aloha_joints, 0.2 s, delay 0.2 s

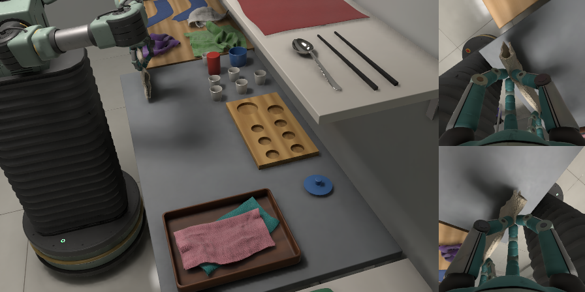R joints 102 25 -99 118 -112 98 61, 406 -68 146, 0 0 -100, -100 0 0, 7, tips 0 -7 145, 10 9 147, -10 9 147. L joints 99 30 -95 120 -116 103 57, 407 95 147, 0 0 -100, 100 0 0, 8, tips 0 8 146, 10 -10 147, -10 -10 147. Torso joints 329. Base. Camera 377 -1470 899, 16 75 -65, 96 -26 -6
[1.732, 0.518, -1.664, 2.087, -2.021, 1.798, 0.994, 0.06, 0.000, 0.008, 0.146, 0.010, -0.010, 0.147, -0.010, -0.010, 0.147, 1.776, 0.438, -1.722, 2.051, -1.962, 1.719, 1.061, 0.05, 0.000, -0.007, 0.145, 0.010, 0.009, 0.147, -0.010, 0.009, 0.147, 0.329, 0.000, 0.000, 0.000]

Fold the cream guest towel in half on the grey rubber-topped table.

[1.671, 0.493, -1.714, 1.921, -2.030, 1.752, 0.873, 0.00, 0.000, -0.002, 0.140, 0.010, -0.006, 0.147, -0.010, -0.005, 0.147, 1.713, 0.414, -1.770, 1.890, -1.966, 1.679, 0.940, 0.00, 0.000, 0.002, 0.140, 0.010, 0.006, 0.147, -0.010, 0.006, 0.146, 0.329, 0.000, 0.000, 0.000]
